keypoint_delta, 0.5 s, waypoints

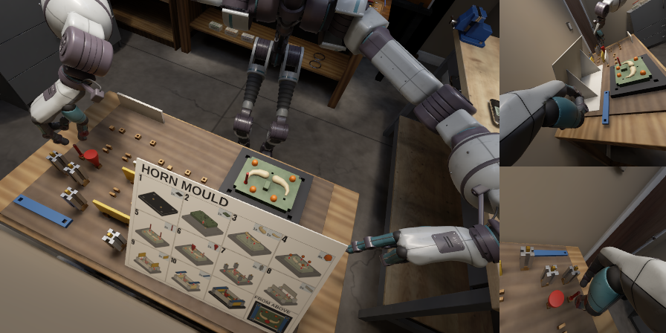R -412 583 448, -1 100 0, -92 -1 -40, 10, tips 21 37 153, 24 79 155, 9 55 93. L 372 540 148, -14 99 0, 98 14 10, 0, tips 44 -96 117, 40 -136 150, 8 -50 80. Base. Camera 1494, 11 82 56, 99 -13 0

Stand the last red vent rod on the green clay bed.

R493504500494500498502500502t500500500i500500500m500500500 L500500500t500499501i500501500m500500500 B500500500
